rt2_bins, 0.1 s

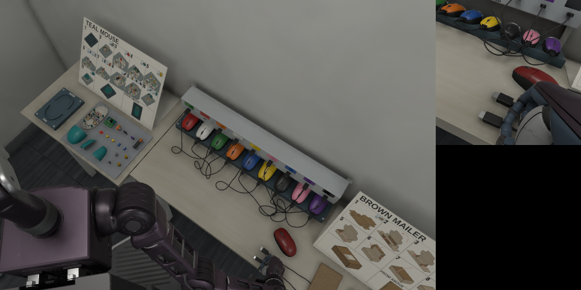R -35 -509 -3, 29 28 -91, 69 -72 -1, 0, tips 15 32 90, 16 43 92, 6 37 55, -8 34 49, -18 34 45. Base. Camera -166 -300 1293, 43 -9 -90, -16 -99 2

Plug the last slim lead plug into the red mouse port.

0 128 128 128 128 128 128 255 128 128 128 128 128 128 128 128 128 128 129 127 128 129 127 128 128 128
